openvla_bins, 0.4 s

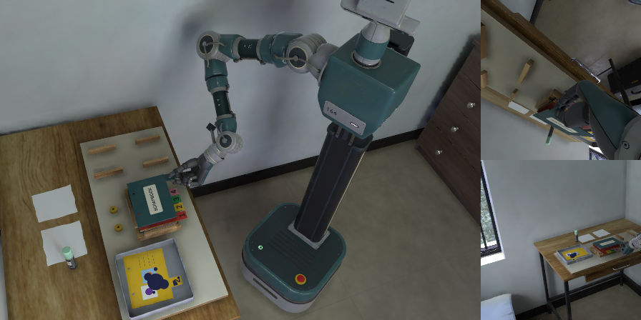R -225 52 1463, -92 26 -29, -5 64 76, 0, tips 14 41 124, 21 53 124, 6 53 124, -10 43 56, -22 42 51. Base. Camera 2010, 10 -63 -77

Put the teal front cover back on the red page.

128 129 129 122 132 124 0 128 128 128 128 130 130 128 128 128 128 128 128 128 128 128 128 128 128
